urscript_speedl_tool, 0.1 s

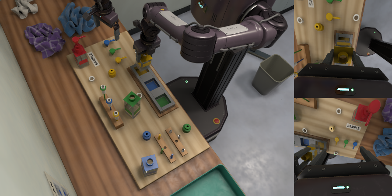R -148 918 838, 0 100 0, -76 0 65, 110. L 20 996 754, -10 99 3, 85 7 52, 55. Base. Camera 1168, 3 88 48, 100 -3 0

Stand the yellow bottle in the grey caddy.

speedl(in_tool([0.000, 0.000, 0.000, 0.00, 0.00, 0.00]), a=5) # right
rq_move(0) # right
speedl(in_tool([0.044, -0.019, 0.065, 0.00, 0.00, 0.00]), a=5) # left
rq_move(139) # left
set_base([0.000, 0.000, 0.00])
